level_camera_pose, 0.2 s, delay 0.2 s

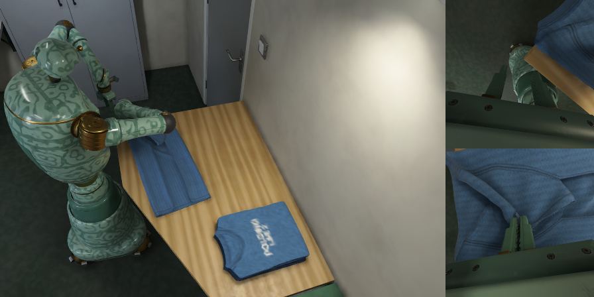R -342 1321 1209, 37 91 20, 49 0 -87, 4. L -547 1270 1319, -1 100 -1, 71 0 -71, 41. Base. Camera 1381, 4 77 64, 100 -5 0
R415830552537591520549500413004 L363817580499600499571500429041 B500500500

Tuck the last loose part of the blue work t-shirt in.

R411835552536591520549500413006
